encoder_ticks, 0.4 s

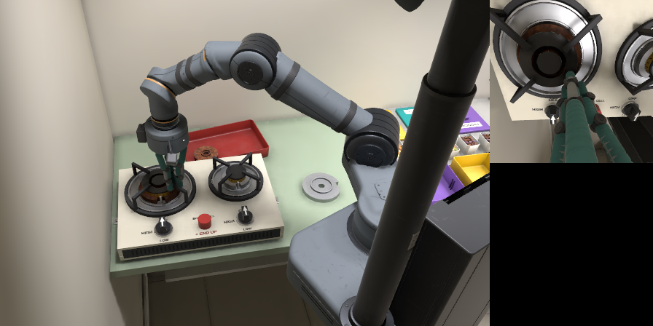R joints 27 -68 54 70 -18 66 0, 551 235 118, 0 0 -100, 39 -92 0, 15. Torso joints 794. Base. Camera -287 565 987, 62 -41 -67, -54 -84 1
2354,1273,2660,2841,1841,2802,2053,15,794,0,0,2048

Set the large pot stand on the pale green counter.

2359,1270,2610,2825,1815,2882,2025,0,794,0,0,2048
